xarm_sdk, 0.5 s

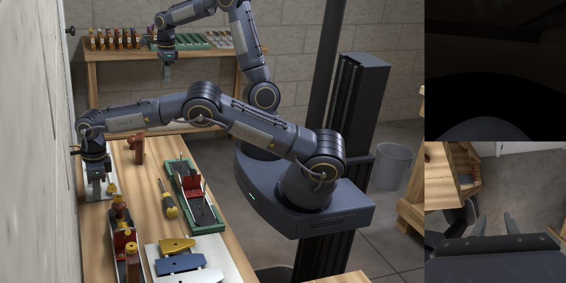R 312 -556 1031, 0 0 -100, 0 -100 0, 40. L 622 -42 880, 0 0 -100, 1 -100 0, 12. Base. Camera 651 1018 1612, -29 -83 -47, -95 30 6
right.set_servo_cartesian([312.1, -555.6, 1030.7, -179.8, -0.2, 0.1])
right.set_gripper_position(309)
left.set_servo_cartesian([621.7, -42.2, 879.9, 180.0, -0.1, 0.3])
left.set_gripper_position(91)
base.move(0.0, 0.0, 0.0)

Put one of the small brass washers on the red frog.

right.set_servo_cartesian([312.4, -555.6, 1030.7, -179.8, -0.2, 0.1])
left.set_servo_cartesian([605.5, -37.7, 940.9, 180.1, 0.1, 0.3])
left.set_gripper_position(73)
